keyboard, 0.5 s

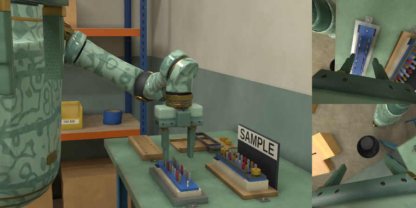R -130 47 418, 0 100 0, 14 0 99, 110. L 57 301 951, 0 100 0, 96 0 26, 52. Base. Camera 384, 0 18 98, 100 -1 0

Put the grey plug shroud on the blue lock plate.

L> d37 f1 w106 z8
